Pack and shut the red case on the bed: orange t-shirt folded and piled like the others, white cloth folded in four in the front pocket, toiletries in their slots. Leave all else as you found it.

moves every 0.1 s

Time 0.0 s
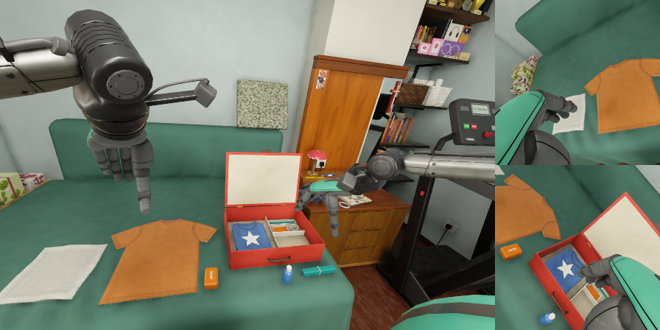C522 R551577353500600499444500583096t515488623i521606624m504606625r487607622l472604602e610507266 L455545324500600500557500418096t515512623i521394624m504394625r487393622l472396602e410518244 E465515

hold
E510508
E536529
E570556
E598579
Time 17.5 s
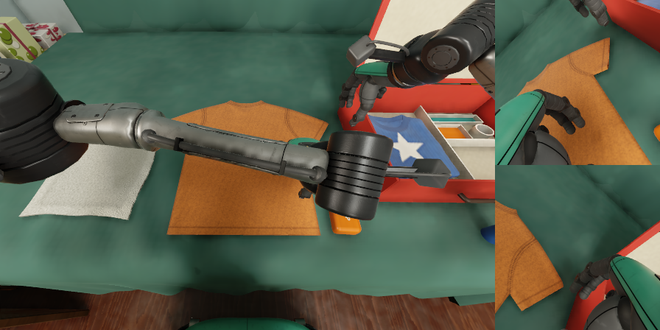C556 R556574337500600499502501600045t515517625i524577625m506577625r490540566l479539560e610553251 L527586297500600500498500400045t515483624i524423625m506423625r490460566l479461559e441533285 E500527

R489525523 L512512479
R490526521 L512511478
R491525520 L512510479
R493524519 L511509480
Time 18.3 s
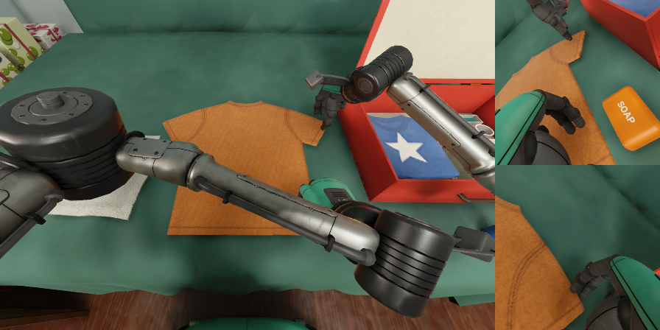C556 R551593352500600500502500600045t515517625i524577625m506577625r490540566l479539560e599560258 L536593282500600500498500400045t515483624i524423625m506423625r490460566l479461559e454539284 E500527

hold
hold
hold
hold
R500503499 L500503501e499509498
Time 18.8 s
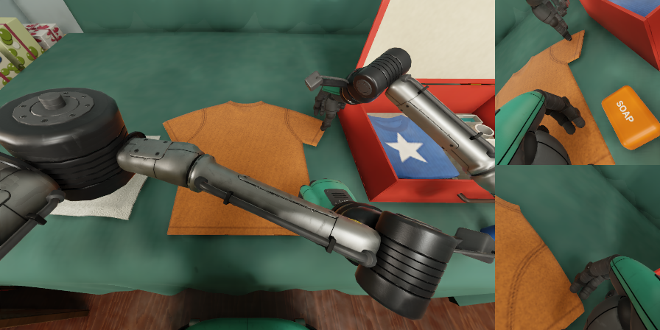C556 R551593352500600500502500600045t515517625i524577625m506577625r490540566l479539560e599561258 L536593282500600500498500400045t515483624i524423625m506423625r490460566l479461559e454539284 E500527

R500507499 L500507502e498513497
R500510500 L500511504
R499510500 L500512504
R499510500 L499511503
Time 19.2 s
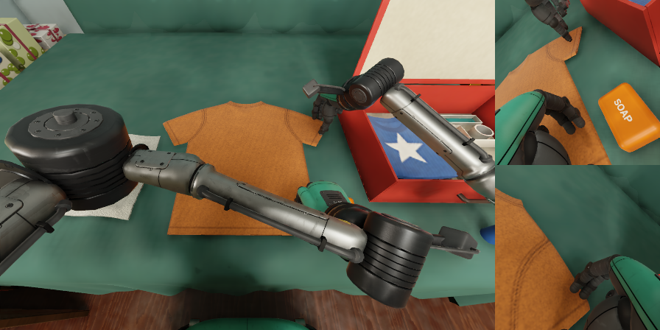C556 R551597352500600500502500600045t515517625i524577625m506577625r490540566l479539560e598562257 L536598283500600500498500400045t515483624i524423625m506423625r490460566l479461559e453543283 E500527

R500509499 L499509503
hold
R500501500
hold
L500500500
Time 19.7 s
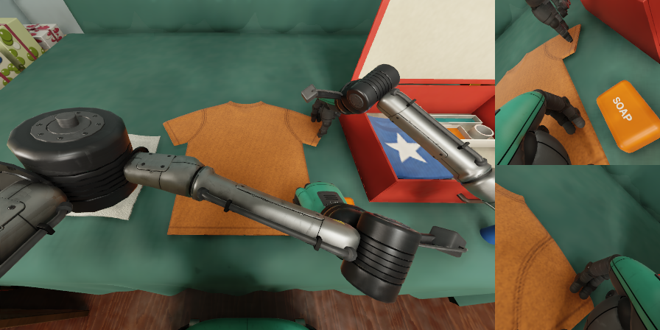C556 R551599352500600500502500600045t515517625i524577625m506577625r490540566l479539560e598563257 L536599284500600500498500400045t515483624i524423625m506423625r490460566l479461559e453544283 E500527

hold
R500501500 L500501500
R500502500 L500502499
R500503499 L500503499
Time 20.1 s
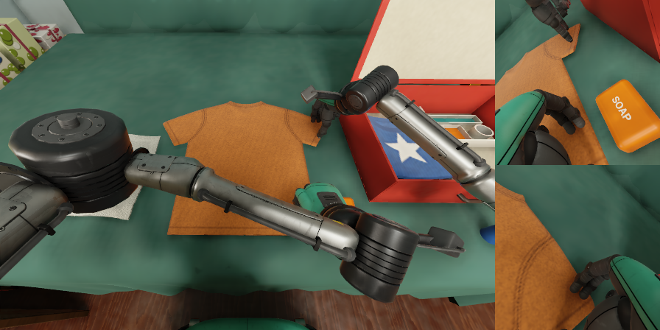C556 R551600352500600500502500600045t515517625i524577625m506577625r490540566l479539560e598563257 L536600284500600500498500400045t515483624i524423625m506423625r490460566l479461559e453545283 E500527

R500503499 L500503500
R500503500 L500503500
R500503500 L500503500
R500503500 L500503499
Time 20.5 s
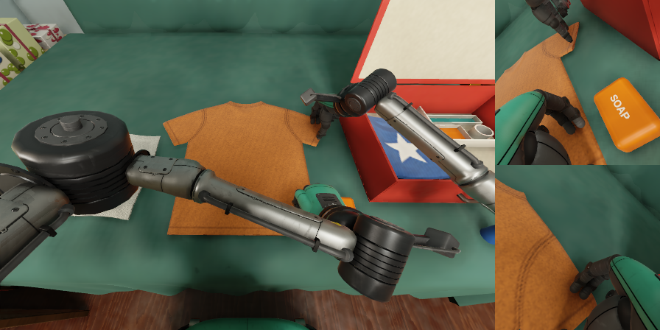C556 R551602352500600500502500600045t515517625i524577625m506577625r490540566l479539560e598563257 L536602284500600500498500400045t515483624i524423625m506423625r490460566l479461559e453545282 E500527

R500503499 L500502499
R500503499 L500502499
R500503500 L500503500
R500503500 L500503500
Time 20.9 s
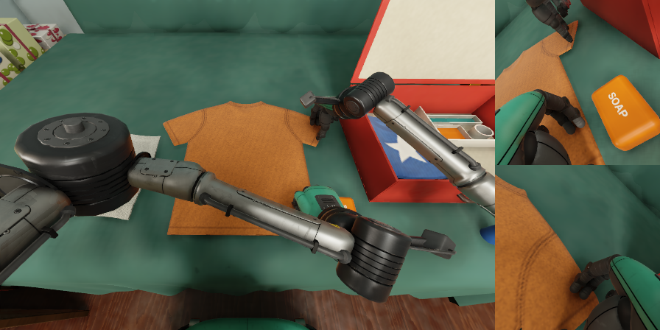C556 R551603352500600500502500600045t515517625i524577625m506577625r490540566l479539560e598564256 L536603284500600500498500400045t515483624i524423625m506423625r490460566l479461559e453546282 E500527

R500502500 L500502500
R500501500 L500501500
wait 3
R500501500 L500500500
R500502500 L500501500
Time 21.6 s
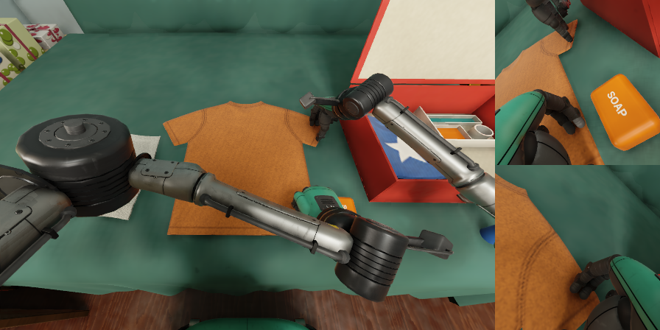C556 R551604352500600500502500600045t515516625i524576625m506577625r490540566l479539560e598564256 L536604284500600500498500400045t515483624i524423625m506423625r490460566l479461559e453546282 E500527

L500503500
R500503499 L500503500
Ri500501500 L500503500
L500504500
Rt500501499
R500504500 L500503499
Ri501500500
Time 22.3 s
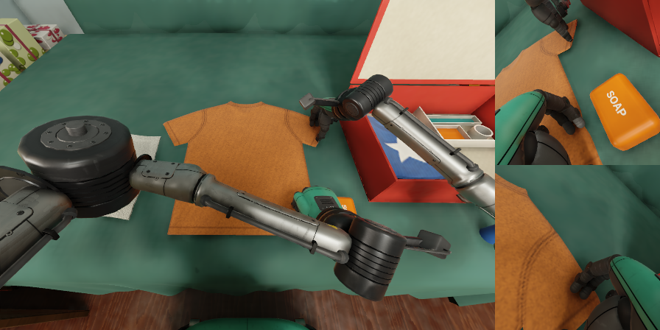C556 R551604352500600500502500600045t515516624i523577625m506577625r490540566l479539560e598564257 L536604284500600500498500400045t515483624i524423625m506423625r490460566l479461559e453547282 E500527

Rt500501500 Lm501500500
Rm500500501 L500502500
Rt500501501 Li500500501m501501501
L500503500
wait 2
Rt500503500i500498500m500498500 Lt500498500i500502499m500502500
Rt501506499i499497500m500497499r500500499 L500503500t500495499i500504499
Rt501514498i499494499m500493498r500500497l500500498 L500503501t501489499i499507499m500505499r500499498l500499498
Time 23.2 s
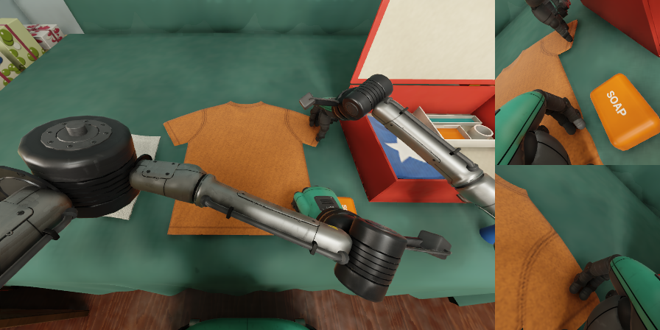C556 R551604352500600500502500600042t515518624i524575625m506575625r490540566l479539559e598564257 L536604285500600501498501400041t515481624i524426625m506424625r490460566l479461559e453547282 E500527

Rt502524495i499490498m500489497 L500503502t501480496i499510498m500510497r500500497l500500497
Rt503531491i499485497m500486496r500500497l501500497 L499502502t502472492i499514497m499515496r500500497
Rt502524492i499486497m500488497r500500497 L499502502t502474492i499514497m499515496r500500497l501500498
Rt501511496i499489498m500492498r500500497l501501498 L500501502t502486495r500500497l501499498
